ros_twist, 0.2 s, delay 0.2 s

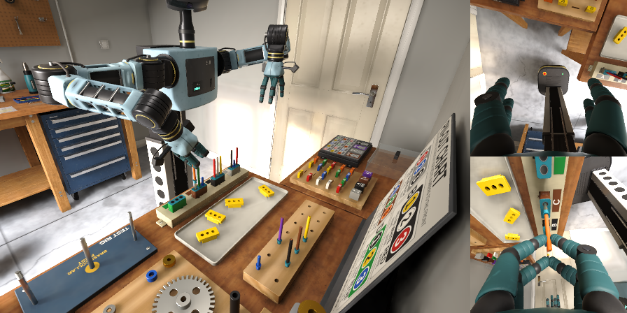R 345 -355 152, 5 58 -81, -98 18 7, 2, tips 19 -9 130, 19 9 132, -19 5 125, -19 -5 126. L 408 68 261, 0 0 -100, 0 -100 0, 112, tips 19 66 131, 19 -66 131, -19 -66 131, -19 66 131. Base. Camera 738 -850 482, -42 78 -46, 88 48 2

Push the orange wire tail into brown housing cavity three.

right_twist: {linear: {x: 0.002, y: -0.001, z: -0.025}, angular: {x: 0.00, y: 0.00, z: 0.00}}
right_gripper: {position: 0.000}
right_thumb: {thumb_x: 0.000, thumb_y: 0.000, thumb_z: 0.000}
right_index: {index_x: 0.000, index_y: 0.000, index_z: 0.000}
right_middle: {middle_x: 0.000, middle_y: 0.000, middle_z: 0.000}
right_ring: {ring_x: 0.000, ring_y: 0.000, ring_z: 0.000}
left_twist: {linear: {x: 0.000, y: 0.000, z: 0.000}, angular: {x: 0.00, y: 0.00, z: 0.00}}
left_gripper: {position: 0.112}
left_thumb: {thumb_x: 0.000, thumb_y: 0.000, thumb_z: 0.000}
left_index: {index_x: 0.000, index_y: 0.000, index_z: 0.000}
left_middle: {middle_x: 0.000, middle_y: 0.000, middle_z: 0.000}
left_ring: {ring_x: 0.000, ring_y: 0.000, ring_z: 0.000}
cmd_vel: {linear: {x: 0.000, y: 0.000}, angular: {z: 0.00}}
